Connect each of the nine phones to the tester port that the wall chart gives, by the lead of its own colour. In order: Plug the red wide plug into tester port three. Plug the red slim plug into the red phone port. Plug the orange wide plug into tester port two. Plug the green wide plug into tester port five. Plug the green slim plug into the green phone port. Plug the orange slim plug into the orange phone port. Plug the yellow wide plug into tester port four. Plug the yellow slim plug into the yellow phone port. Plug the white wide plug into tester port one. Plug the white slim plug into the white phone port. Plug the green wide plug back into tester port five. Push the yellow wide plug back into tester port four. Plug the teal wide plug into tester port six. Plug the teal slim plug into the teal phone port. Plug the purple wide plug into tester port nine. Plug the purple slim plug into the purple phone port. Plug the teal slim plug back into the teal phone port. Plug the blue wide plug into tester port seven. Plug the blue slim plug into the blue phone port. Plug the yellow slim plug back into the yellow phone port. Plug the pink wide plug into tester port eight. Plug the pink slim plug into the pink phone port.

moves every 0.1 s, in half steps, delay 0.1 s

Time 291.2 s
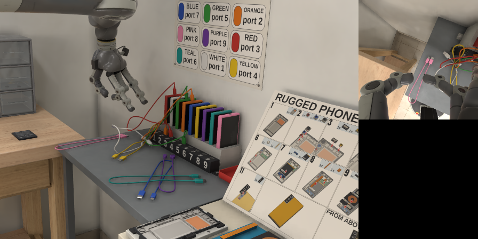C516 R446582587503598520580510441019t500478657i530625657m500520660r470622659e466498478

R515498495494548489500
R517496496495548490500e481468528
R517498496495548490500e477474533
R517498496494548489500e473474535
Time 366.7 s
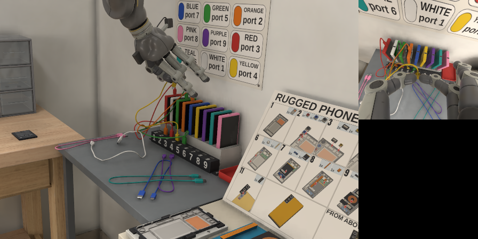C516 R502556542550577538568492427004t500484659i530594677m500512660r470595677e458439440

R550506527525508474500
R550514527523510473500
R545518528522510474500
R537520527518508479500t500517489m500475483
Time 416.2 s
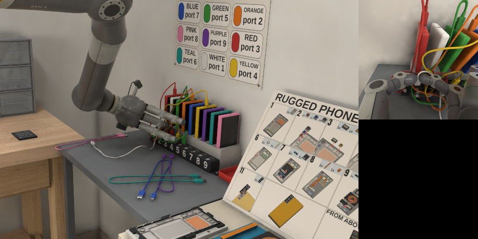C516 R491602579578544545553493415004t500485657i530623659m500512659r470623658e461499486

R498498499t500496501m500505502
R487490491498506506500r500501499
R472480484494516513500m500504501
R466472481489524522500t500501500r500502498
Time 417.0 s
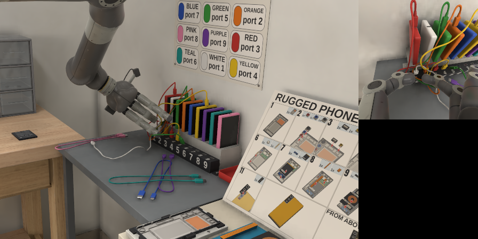C516 R483595574574563524534495406013t500481658i530622659m500518660r470621660e461490486

R454472489490542542500r500501499
R451478492492542543500r500498501
R451482492495540543500
R450490491499540541500r500500501e503504497
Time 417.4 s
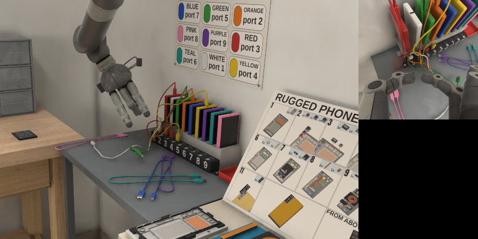C516 R472590570554584498506494400012t500481658i530622659m500516660r470625656e459485488

R451496490502540541500e510514488
R453504491506540542500
R453508491509540542500
R452514488512538542500
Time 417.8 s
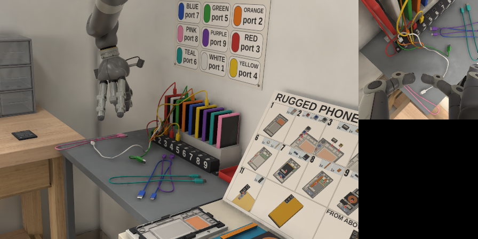C516 R460589568523597489478494403012t500481658i530622659m500516660r470625656e461486485

R454518486513538540500
R455522488517538538500e536544436
R455528488520538538500
R458534485524540536500
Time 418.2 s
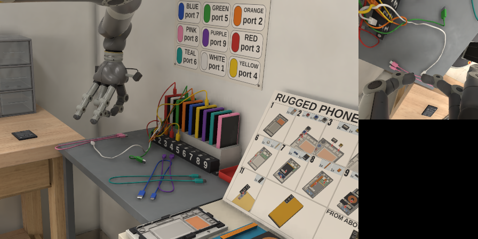C516 R448593566491600497452493412012t500481658i530622659m500516660r470625657e467492475

R459536486525540535500
R464536487525536532500
R472538489523532528500e515576412
R482542493519524521500e505572433
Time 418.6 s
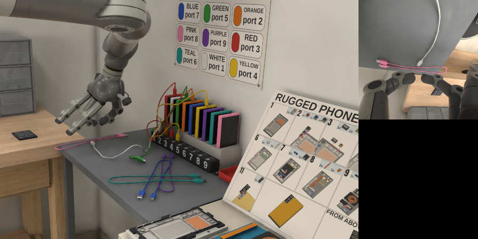C516 R439600563469593520430492429012t500481658i530622659m500516660r470625657e474505456

R493542496512516513500e498560453
R498528499508508507500e498532475
R498510499e499512489
hold
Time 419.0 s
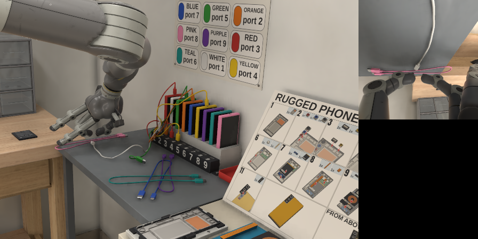C516 R436608563463586534422491438012t500481658i530622659m500516660r470625657e474517446

hold
R500506500501508498500
R500510500502516494500
R498512496504522493500
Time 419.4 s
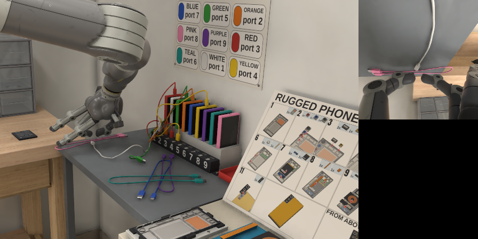C516 R436608563464586535421492439012t500481658i530622659m500516660r470625657e474517445

R497514495505526494500
R497512497505524494500e503492487
R498512499505520494500e501500493
R498512499503514497500e501502493
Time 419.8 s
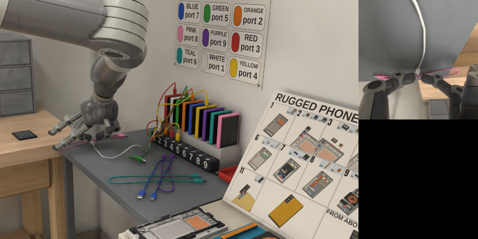C516 R436611562475586544411497454012t500481658i530622659m500516660r470625657e475514443

R498510499501508498500e500504497
R501514498e498510499
R500516500
R500510500
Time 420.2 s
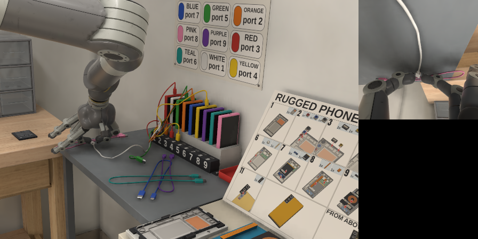C516 R436614562480586546408500461012t500481658i530622659m500516660r470625657e475515443

R500504500
hold
hold
R500498500t500504500i500502498m500496500
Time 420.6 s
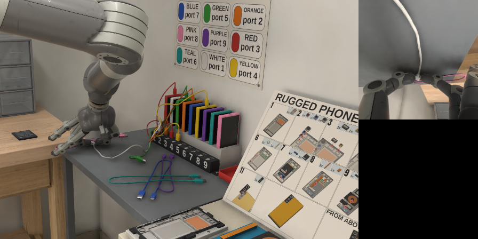C516 R436616562480586546408500461012t500481658i530622659m500516660r470625657e475516443

R500496500t500505500m500495500
Rt500505500m500495500
Rt500500499i500503497m500499500
Rt500503497i500502498m500493495r500497503
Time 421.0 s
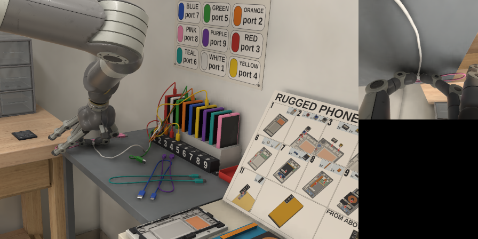C516 R436615562480586546408500461005t500485659i530621660m500513661r470625657e475516443

R500498500t500507495i500498501m500487492r500493506
R498488499t500510493i500495504m500483489r500493506
R498476499i500493505r500492506
R500472500t500511493i500495504m500483490r500492506
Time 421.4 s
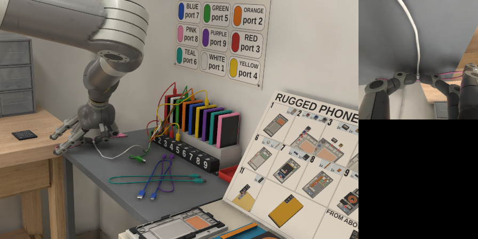C516 R436613562480586546408500461004t500484658i530614666m500512659r470618662e475515443

R499474502i500497502r500492506e503486497
R500484500i500499500r500492505
Rr500492505
Rt500512493i500501499r500492505
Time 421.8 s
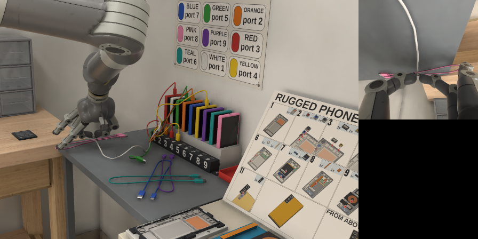C516 R436609562480586546408500461004t500484658i530605672m500512659r470608669e476512442

Rr500492505
R499502502t500510493m500485492r500492504
R502514501498496506500t500508494m500489494
R502526501497494513500t500507495m500491496
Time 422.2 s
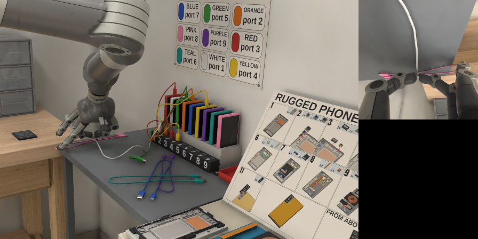C516 R436609562479586546408499460004t500484659i530603673m500512659r470599675e476512442

R502524501498496511500t500506496m500493497r500496501
R501518498499496507500t500505497m500494498
R501514498t500504497m500495498r500498501
R500512500499500502500r500501500
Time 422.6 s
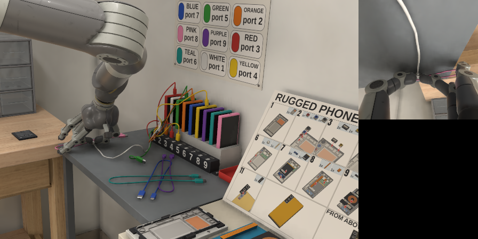C516 R436614562471585544410492457004t500485658i530603673m500512660r470594676e475516443

R500508500t500503498i500506496m500496498r500503499
Ri500507495r500504498
Ri500508495r500506497
Rt500502499i500509494r500506497
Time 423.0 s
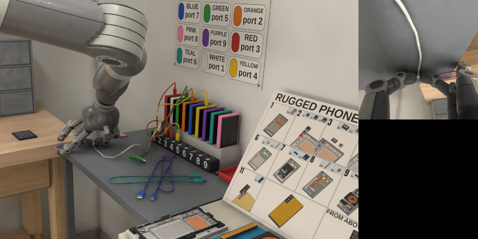C516 R436615562471585544410491457004t500485658i530604673m500513661r470597675e474517443

Rr500505497
Ri500505496r500504498
Rt500503499i500505496m500494497r500505497
Rt500506497m500489494r500504498
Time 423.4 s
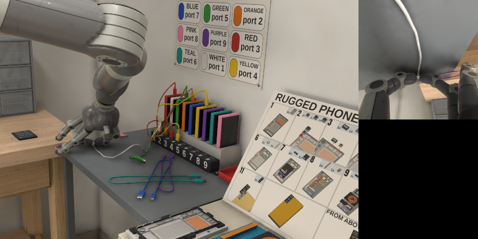C516 R436615562471585544410491457004t500485658i530610669m500513661r470604672e474517443

R500500500t500510494i500504497m500483489r500499500
R500490500t500511494i500501499m500482489r500494503
R500478500m500481488r500492504e503490497
R500470500t500512493i500500499e504486493
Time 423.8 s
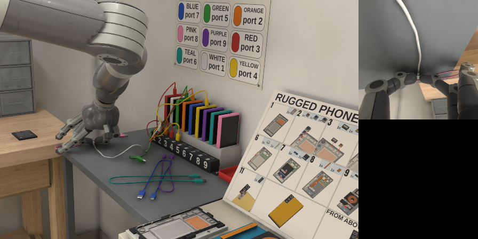C516 R436614562471585543410491457004t500485658i530608670m500512661r470602672e475516443

R500474500i500502499r500495503e503484500
R500486500m500482489r500496502e502490501
Re500498500
hold
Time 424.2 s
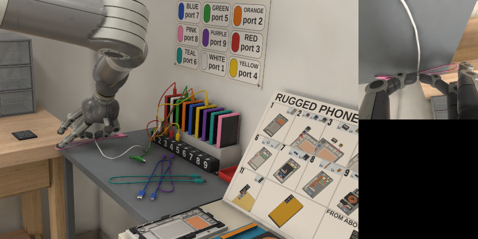C516 R436609562471585543410491458004t500485659i530606671m500512660r470596675e475514442

hold
R500472500494492498500
R503448503488484492500e504450530
R510444506485478487500e500444543
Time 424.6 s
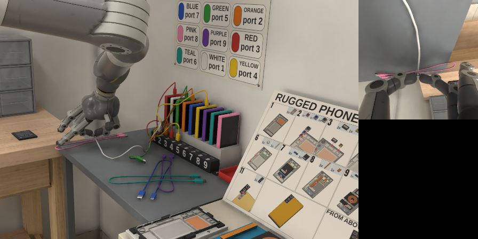C516 R436605562471587540412491454004t500485659i530607671m500512660r470595676e475511444

R515452507483474486500
R518454510483474483500
R521458510483472483500
R521458510483472483500
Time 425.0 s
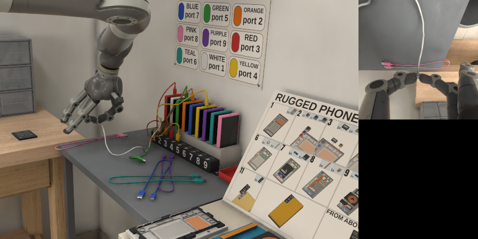C516 R440595563475594524421495439004t500485659i530607671m500512660r470595676e475499454

R521458510483472483500e481456555
R521460510482474482500e479460556
R521460510483474480500e477464554
R521460510484472481500e474462554
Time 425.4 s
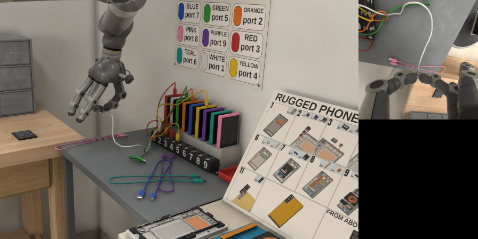C516 R445586565485599507435496424004t500485659i530607671m500512660r470595676e471489465

R521462510483472483500e471460552
R523462510482474482500e470466551
R523464510483474480500e470472548
R523464510487472478500e473472537
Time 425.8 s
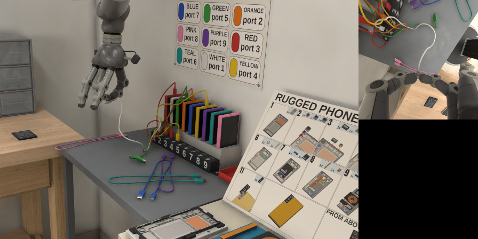C516 R450578566498600493452493413004t500485659i530607671m500512660r470595676e465482476

R525464508491472477500
R525466508494474476500
R525470508494474476500
R528470508494474476500
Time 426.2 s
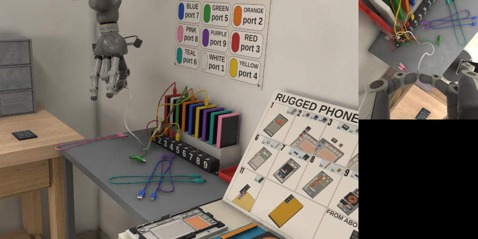C516 R456570568518598488470494405004t500485659i530607671m500512660r470595676e460475482

R526470507495474478500
R528470508494472476500e492484503
R530472508495472475500e495490503
R532474509497474476500
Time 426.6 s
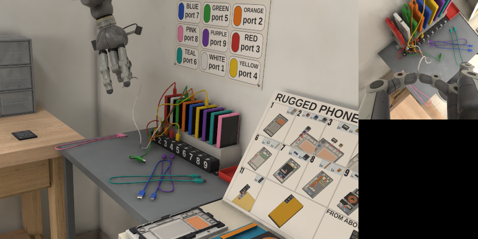C516 R463563570537592490490493401004t500485659i530607671m500512660r470595676e458471485

R533476507500474476500
R533480507502472476500
R534482506504472477500
R536484507504474477500e515500476
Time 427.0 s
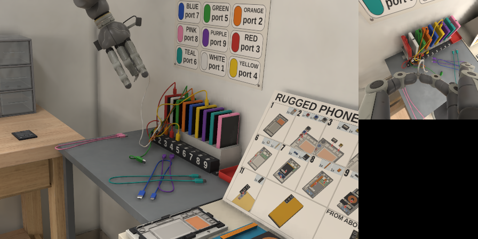C516 R471558572554584500510493401004t500485659i530607671m500512660r470595676e458468483

R538488509504474477500
R539492507505472475500
R539496507507472477500
R542500507508474478500
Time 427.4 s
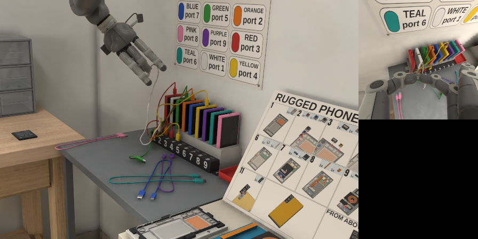C516 R480556574567573515530493405004t500485659i530607671m500512660r470595676e461468477

R546506508511472478500e529524457
R546512508513472479500
R546516508514472480500
R540518508513474482500
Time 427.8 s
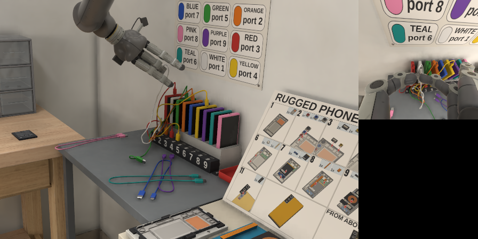C516 R490557577572560535548493412004t500485659i530607671m500512660r470595676e467472469

R535516509510478485500
R532516512506486490500
R532518515e507526495
R531518519501498498500
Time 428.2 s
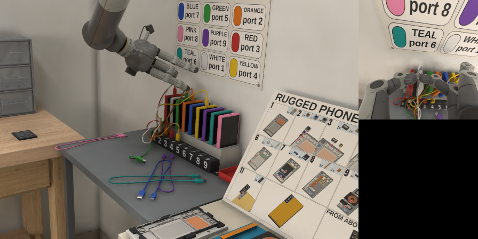C516 R498560580572550548558492419004t500485659i530607671m500512660r470595676e470477463

R527516518
R515508510
hold
R500500500
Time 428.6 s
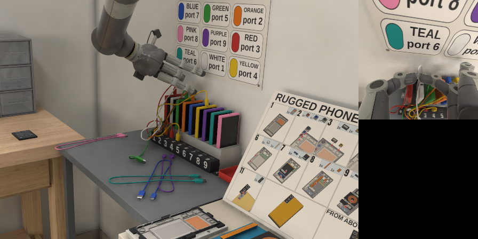C516 R502563583572550548559492419004t500485659i530607671m500512660r470595676e470481465

hold
R501502498
R506502487496498502500
R511504475493498502500
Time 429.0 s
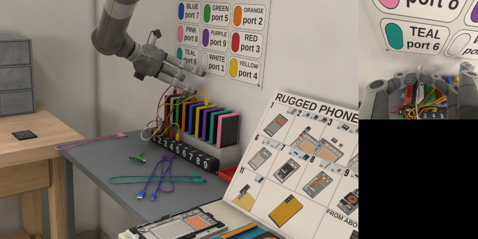C516 R503563582572550548559492420004t500485659i530607671m500512660r470595676e470481465

R514508475492498501500
R511514481492498501500
R506518490
R503520497e504518498
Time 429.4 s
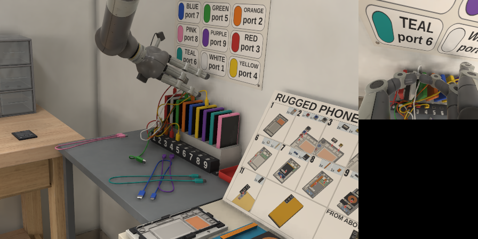C516 R505566577571553546560488421004t500485659i530607671m500512660r470595676e471479462

R500520500
R497518503
R492510509
R491504511
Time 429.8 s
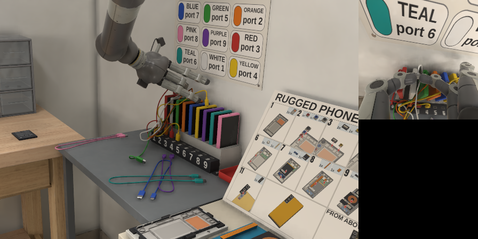C516 R505570578571553546560488421004t500485659i530607671m500512660r470595676e471482462

R493500508497500500500
R499500502
hold
hold
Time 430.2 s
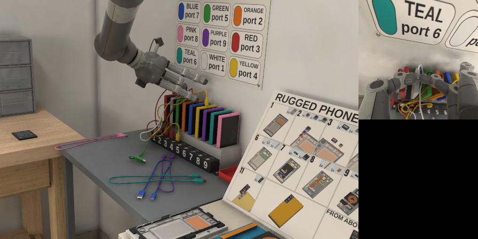C516 R504570579571554545560487421004t500485659i530607671m500512660r470595676e471482464

hold
R500502503497498497500
R499504504494498495500
R499504504495500496500
hold
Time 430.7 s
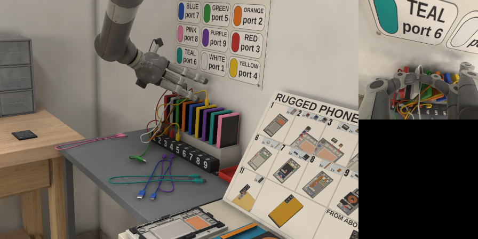C516 R504570579571554545561484422004t500485659i530607671m500512660r470595676e470482465

R501502498
R501504498
R502506501
hold
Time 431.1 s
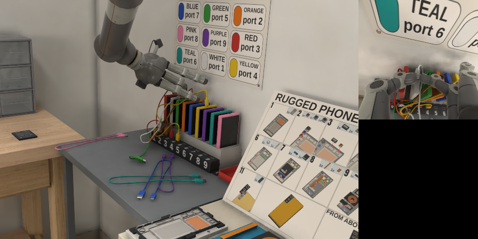C516 R504571580572554544561483422004t500485659i530607671m500512660r470595676e470482466

R502504501
hold
hold
R500504500t500513492m500480488
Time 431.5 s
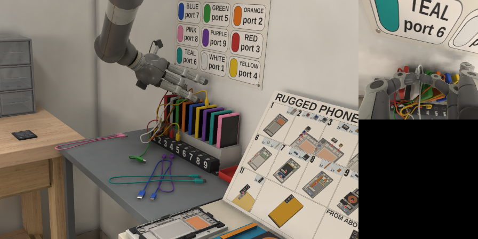C516 R504571580572554544561483422004t500485659i530607671m500512660r470595676e470483466

R500506500
R500508500m500479487
R500510500
hold
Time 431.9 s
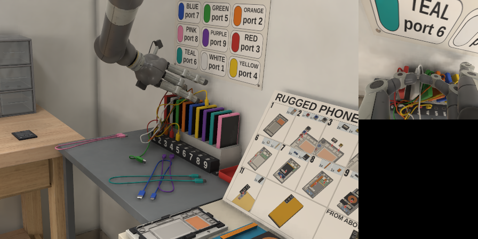C516 R504571580572553544561483422004t500485659i530607671m500512660r470595676e470483466

R500512500
R502514501
R502516501
hold
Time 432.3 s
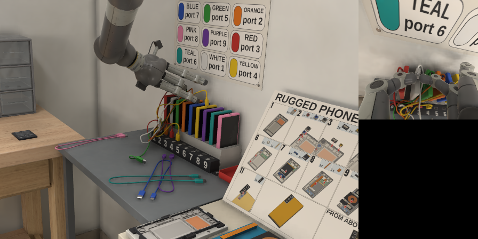C516 R504572580572553545560483422004t500485659i530607671m500512660r470595676e470483467

hold
R501516498499496502500t500515490m500477486
R501518498499494502500t500516490
R501518498499492502500m500476485r500499501
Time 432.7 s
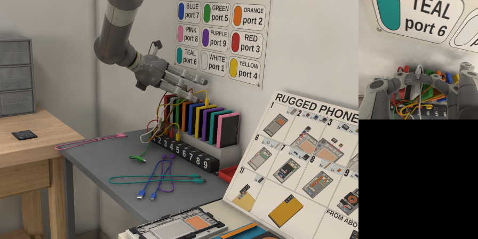C516 R504572580572553545561483423004t500485659i530607671m500512660r470595676e470483466

R501518498499492502500
R503520500
R503520500500498503500
hold
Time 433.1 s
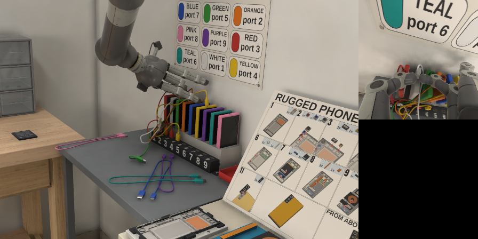C516 R504572580570553548565482426004t500484659i530607671m500512660r470596676e471483465

hold
R500516500t500514490i500502498m500479487r500501499
R500514500t500507495i500508494m500489494r500508496
Rt500498498i500510492m500502499r500520488
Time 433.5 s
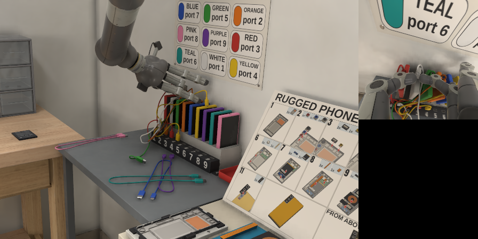C516 R504572580570553548565482426004t500484659i530607671m500512660r470596676e471482465

Rt500495499i500519485m500507501r500524485
Rt500494500m500508501r500520486
R500498500t500495500i500512490m500508501r500513489
R500488500502502501500t500498500i500504496r500505495e501496496
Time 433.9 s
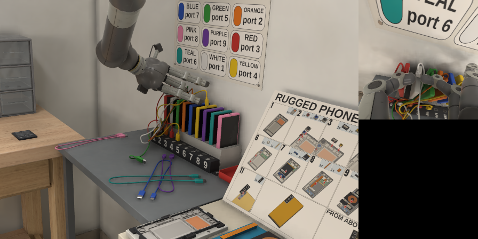C516 R504574580569554548565483426012t500481658i530620661m500516660r470620661e471483465

R499480502m500504501r500502498e500492497
R500478503500504503500m500500501r500503497e498488499
R503480503500506506500i500501499m500498500
R507488504501510508500
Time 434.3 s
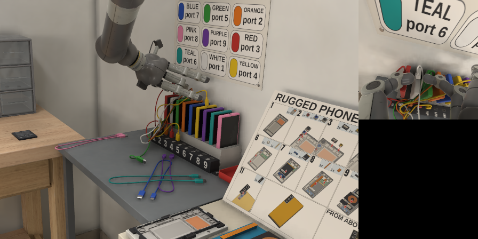C516 R504571580569554547564484425019t500479658i530624657m500521661r470622659e471482464

R510496503499514510500
R512500505499514510500r500503497
R510500503499512510500m500499500
R507498501
